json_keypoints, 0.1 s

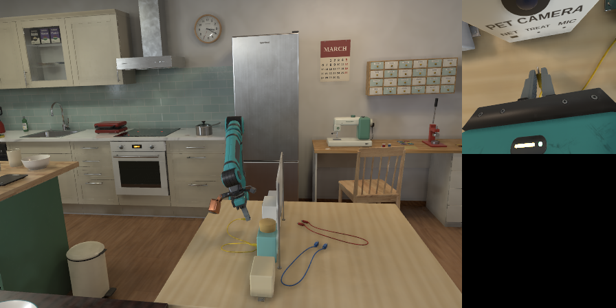R 778 -62 61, 8 33 -94, 97 -24 0, 11. Base. Camera 2431 -343 776, -97 12 -22, 13 99 -4
{"arm": {"points": [769.4, -101.7, 174.0, 763.5, -58.8, 61.0, 793.4, -66.0, 60.9]}, "base": [0.0, 0.0, 0.000]}

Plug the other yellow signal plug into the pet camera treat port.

{"arm": {"points": [780.5, -84.3, 162.2, 783.6, -42.9, 49.2, 802.9, -49.1, 49.2]}}
